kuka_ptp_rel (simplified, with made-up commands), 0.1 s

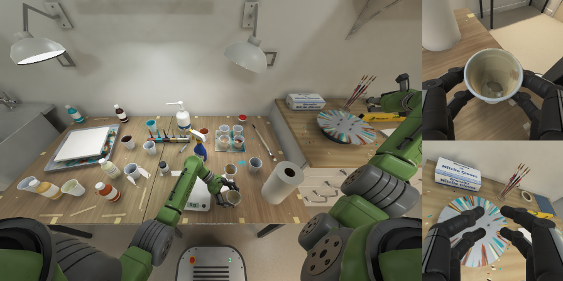R joints 50 36 62 24 46 -79 57, 625 -702 422, 79 -36 -50, -10 -88 47, 22, tips 18 -19 146, 18 19 146, -18 19 146, -18 -19 146. L joints -18 -19 65 43 97 -123 35, 355 -104 56, -41 -71 -57, -86 50 0, 49, tips 18 33 146, 18 -32 146, -18 -30 146, -18 30 146. Torso joints 656. Base. Head 0 48. Camera 112 -3 751, 67 0 -74, 0 -100 0

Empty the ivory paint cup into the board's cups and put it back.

R: GRIP(21.5)
L: PTP_REL {A1 0.01, A2 0.19, A3 -0.43, A4 -0.12, A5 -0.23, A6 0.32, A7 -0.49}
L: GRIP(34.1)
